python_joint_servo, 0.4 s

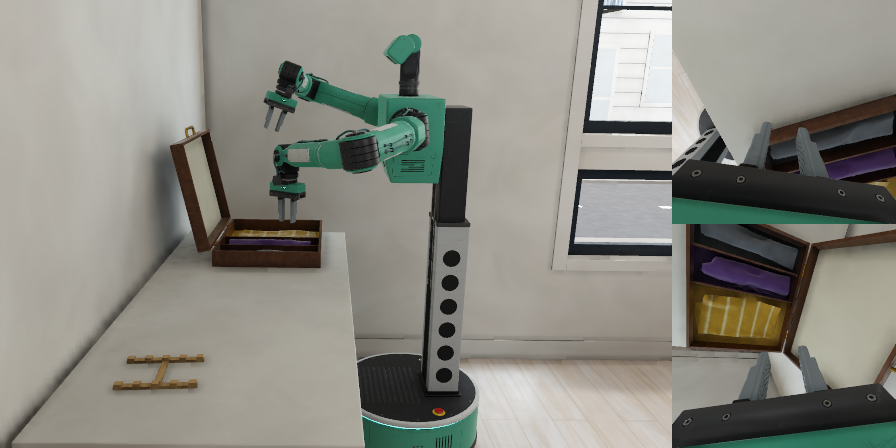R joints 107 25 -82 107 -91 96 -31, 552 -36 468, 34 2 -94, 86 40 32, 34. L joints 84 64 -95 122 82 -82 -60, 477 298 203, 1 -1 -100, 88 -48 1, 31. Torso joints 770. Base. Camera 368 2210 686, -3 -97 -25, -100 2 2
right.servo_j([1.865, 0.438, -1.437, 1.870, -1.582, 1.672, -0.549])
right.gripper.move(0.034)
left.servo_j([1.458, 1.116, -1.660, 2.122, 1.423, -1.422, -1.051])
left.gripper.move(0.031)
torso.move(0.770)
base.move(0.000, 0.000, 0.000)

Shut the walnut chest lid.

right.servo_j([1.897, 0.375, -1.436, 1.644, -1.667, 1.650, -0.510])
left.servo_j([1.443, 1.216, -1.650, 2.153, 1.414, -1.420, -0.908])
